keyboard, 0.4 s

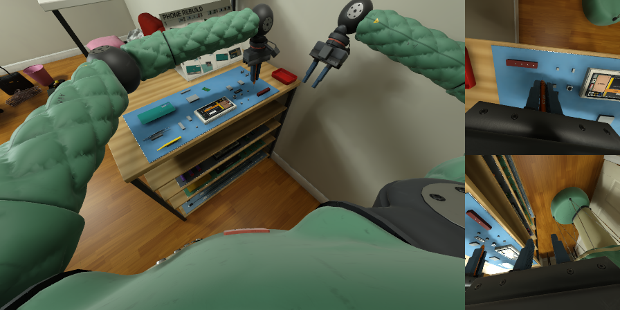R 303 350 572, -40 86 -31, 62 0 -79, 34. L 101 404 697, 1 100 1, -86 1 -51, 12. Base. Camera 507, 0 83 55, 100 0 0

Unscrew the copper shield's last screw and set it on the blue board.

L> a67 s34 e33 x12
